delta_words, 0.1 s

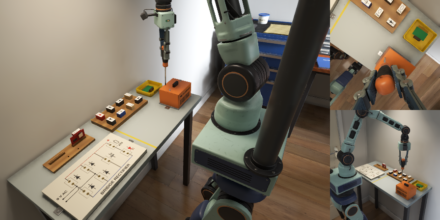R -14 363 943, -1 100 0, -34 -1 94, 32. Base. Camera 655, -2 59 81, 100 4 0

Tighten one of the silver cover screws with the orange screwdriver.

R right 35 down 1 away 40 tipaway 1 ccw 24 tipright 1 close 9 B500500500
